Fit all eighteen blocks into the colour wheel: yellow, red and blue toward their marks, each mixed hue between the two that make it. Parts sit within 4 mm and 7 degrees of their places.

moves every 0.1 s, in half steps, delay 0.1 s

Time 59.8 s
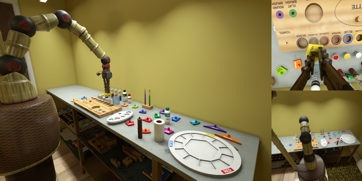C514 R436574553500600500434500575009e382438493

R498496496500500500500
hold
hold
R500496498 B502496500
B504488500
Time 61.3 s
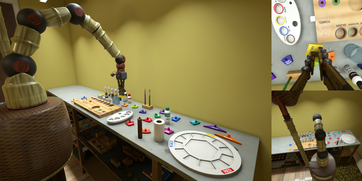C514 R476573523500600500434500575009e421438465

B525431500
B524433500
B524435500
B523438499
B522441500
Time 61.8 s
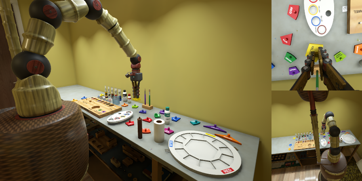C514 R506573503500600500435501576009e451438444

B520446501
B516454500
B513462499
B510470499
B508478499
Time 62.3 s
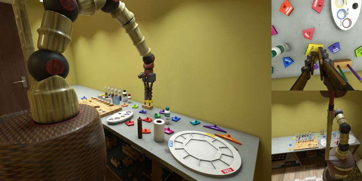C514 R525572487500600500434500575009e470434425

B505485498
hold
hold
hold
hold
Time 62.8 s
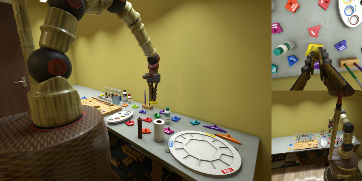C514 R531573484500600499435500576009e477438424

R502500494502500500500
hold
hold
hold
R507486490500504500500
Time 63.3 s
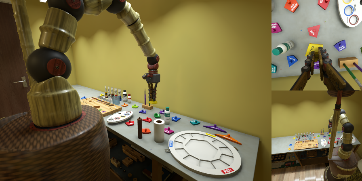C514 R531574484500600500435500576009e477438424

R517472477500510500500
R535466458500518500500
R552474437500526500500
R569486422500536500500
R581496411500542500500
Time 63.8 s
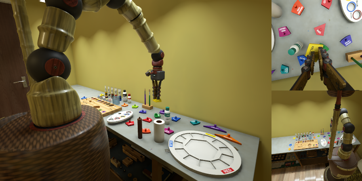C514 R539567475500600500446500584009e479435419

R584500405500542500500
R586500405500542498500
R584500405498544498500
R584502405498544498500
R584502405498544498500
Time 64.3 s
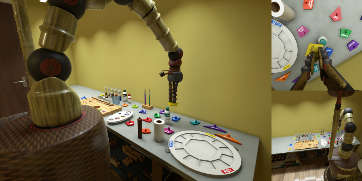C514 R561567451499600500483499598009e489435408

R584500405498544498500
R584502405498544500500
R584508405500542498500
R580530407500542498500
R575552413500538498500
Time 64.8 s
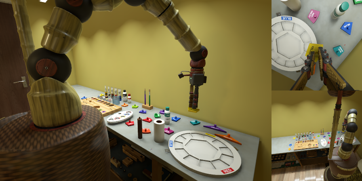C514 R583568427499600500521500598009e501440397

R562574430498532498500
R545586449498524498500
R522594471500514498500
R509588485
R500570494
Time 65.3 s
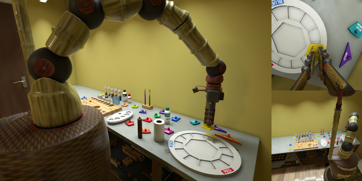C514 R595585414499600500542500591009e514454392

R498548500500500498500
R498524502
R496510500
R498502498
hold
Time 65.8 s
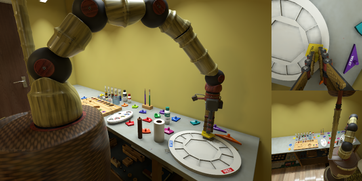C514 R596596413500600500543500590009e517461392

hold
hold
R500502498
R500504498
hold
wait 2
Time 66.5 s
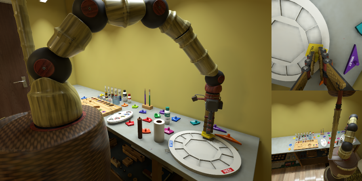C514 R596597413500600500543500591009e517462392

R502502494500496498500
R503502492500492498500
R505504490500492498500
R505504492500494498500
R502506494
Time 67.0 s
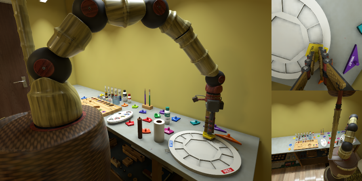C514 R597597412501600500538500592009e517462392

R500508498
R498512498
R498516498
R500516498
R500514498
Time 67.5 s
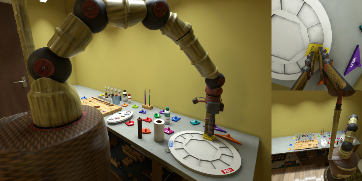C514 R597600412501600500538500593009e518463392

hold
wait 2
R498502498500500500510
R498502498502500500506
hold
hold
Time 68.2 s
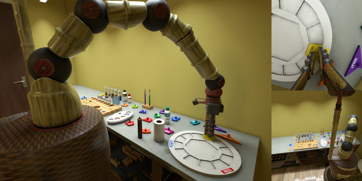C514 R597601412502600500538499593009e519464392

hold
hold
R500492496500498500505
R500480498
R512466499500494500500
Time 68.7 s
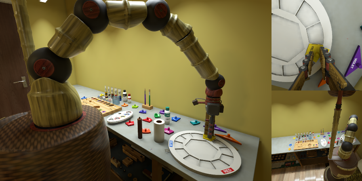C514 R597601412501600500537499593016e518464392

R528456500500486500500
R552462503500474502500
R576480505500460502500
R589502507498452502500
R589512507498454500500
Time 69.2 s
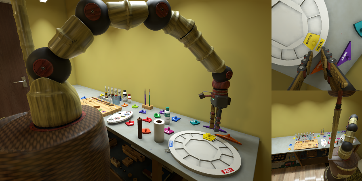C514 R604592413501600500524500597024e521466392

R570518504500462500500
R546524501502474500500
R522522499502486498500
hold
R500502498
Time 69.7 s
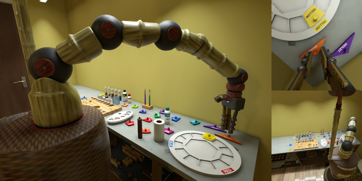C514 R623597414499600500491500600024e530483392

hold
hold
R502508494
R503512490
R503518490
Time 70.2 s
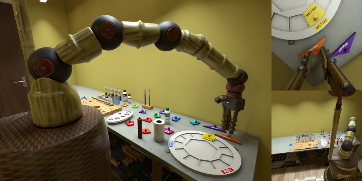C514 R623597414500600500491500600024e530483392

R500520494
R498524496
R498522498500500500476
R498514498
hold
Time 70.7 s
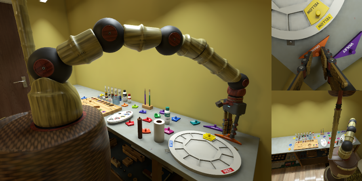C514 R624602413500600500491500600024e531488392

R498500498
hold
hold
hold
hold
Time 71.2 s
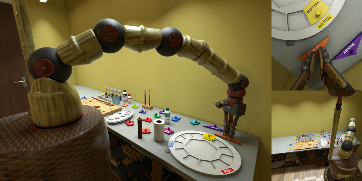C514 R624603413500600500491500600010e531488392

R498498498
R496486498500502500500
R490468495500506500500
R475444482500518500500
R456430467500534500500
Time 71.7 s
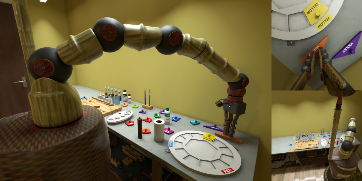C514 R624601413500600500492500600009e531485392

R433442450500554500500
R414468437500568500500
R403492428500578502500
R403500426500580502500
R414514435498572502500
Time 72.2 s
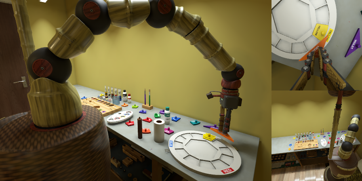C514 R606589400501600500540499592009e520461385

R431524448498558502500
R454534467498538502500
R475536480500522502500
R487526491
hold
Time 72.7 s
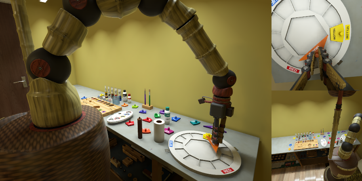C514 R591595388500600500576500565009e515455379

hold
hold
hold
hold
R500512500500510500500
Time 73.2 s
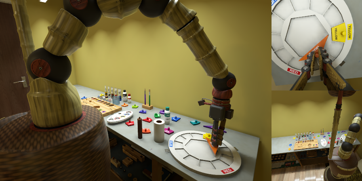C514 R590596388500600500577500564009e515455379

R500520498500516500500
R498524498500512500500
R500518498
R498516498
R498512498
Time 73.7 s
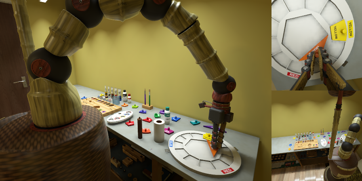C514 R591600388499600500581501558009e517458379

R498508498
hold
hold
R500504498500502500510
R500504498500502500506
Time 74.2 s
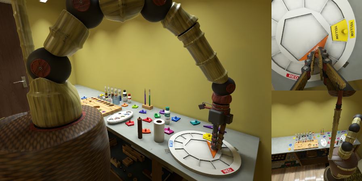C514 R591601388500600500581500558009e517459379

hold
hold
hold
R498500498
R496490500500498500509
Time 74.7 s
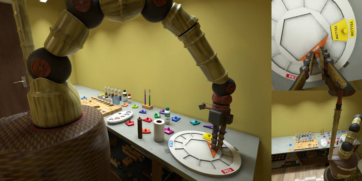C514 R591602388500600500582500557015e517459379

R496474502500496500500
R489458511500486500500
R473448524500470500500
R457454545502448500500
R442474562502428500500
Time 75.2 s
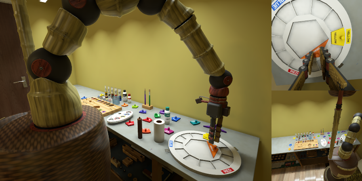C514 R587593392500600500572500569022e513453380

R428496573500414502500
R425502579500408502500
R425502581500406500500
R425502579502404500500
R423502579502404502500
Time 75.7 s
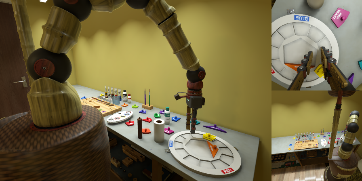C514 R569591412501600499502501600024e504445390

R425500579500404502500
R428506575500410502500
R436512566502420502500
R451522549502438502500
R468532532502458502500
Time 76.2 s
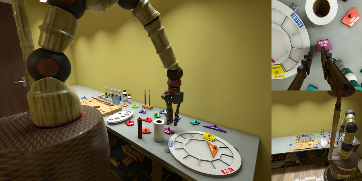C514 R551592431500600499431501572024e495441402

R483532517502476500500
R492518504
hold
hold
hold
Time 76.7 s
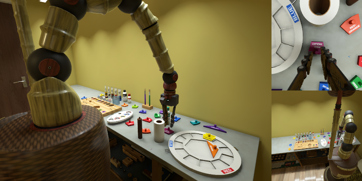C514 R548597435501600500421501561024e494444405

hold
R502516498500500502500
R504528498
R502536498
R500530498500500500476
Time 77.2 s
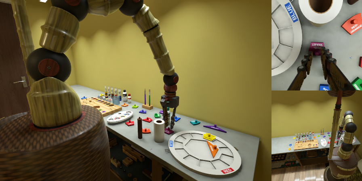C514 R549601435500600500421500561024e496446406

hold
R498506498
hold
hold
hold
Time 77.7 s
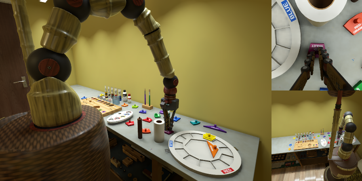C514 R549604435500600500421500561010e497449407

hold
hold
R500498496
R502482494500504500500
R503462488500510500500
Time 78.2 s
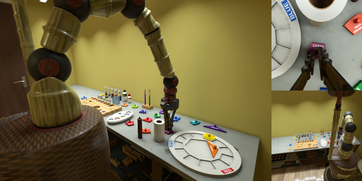C514 R549603435499600499421500561009e497449407

R508438473500528500500
R511428453500548500500
R520440433500570500500
R523468418500586500500
R527492410498594500500
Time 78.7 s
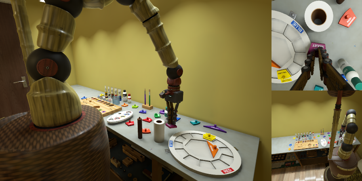C514 R551589426500600500444500583009e493438399

R526500408498598500500
R524500408498598500500
R524500408498598500500
R524500408498598498500
R526502408498600498500
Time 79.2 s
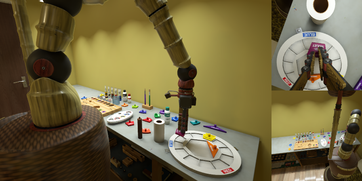C514 R558588401499600500535500594009e496437387

R526502408498600498500
R526502408498598500500
R526502408498598500500
R525504410498596500500
R523516418498588498500
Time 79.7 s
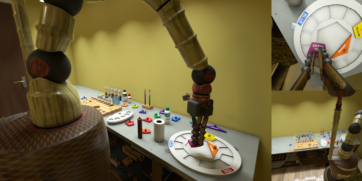C514 R565588378499600500595501532009e500438374

R518530431498574498500
R513542453498552498500
R508542473500530498500
R501528490500514498500
R500510496
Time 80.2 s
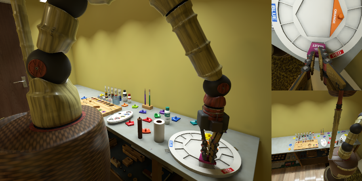C514 R569596365500600500599500483009e505444367

hold
Re498510506
hold
hold
hold
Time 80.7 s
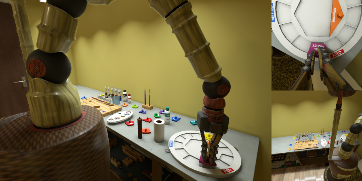C514 R569596365500600500598500482009e505445366

hold
R498510498500488500500
R498518498500480498500
R498522498500484498500
R500520498
R498516498500498500500
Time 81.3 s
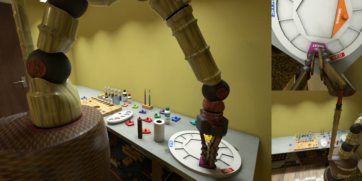C514 R569600364501600500600499492009e506447366

R498512498
hold
R498504498
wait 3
R498502500
hold
hold
R496502500500500500510
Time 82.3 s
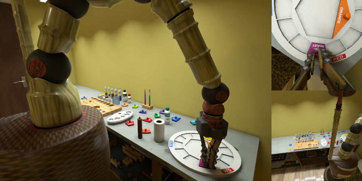C514 R569602364501600500600499492009e507449366

R496502500500500500506
hold
hold
hold
hold
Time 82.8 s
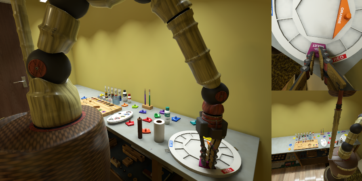C514 R569602365501600500600499492015e507449366

R498492498500500500509
R498476500500498500500
R491450509500488500500
R475426524500474500500
R455410545500454500500
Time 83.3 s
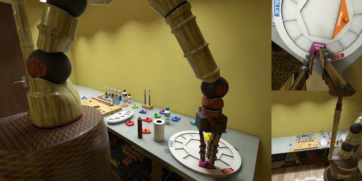C514 R568595366501600500600499498016e505445367

R436406566500434500500
R425416583500416502500
R422432595500408502500
R424458601500404502500
R428482605500404502500
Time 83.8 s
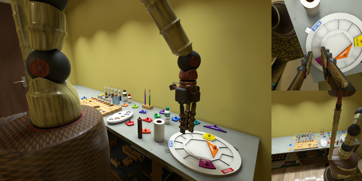C514 R551574386502600499581499559024e485427375

R434498606500402504500
R443504610500402504500
R449504613502404504500
R455504617502404504500
R463502620502404504500
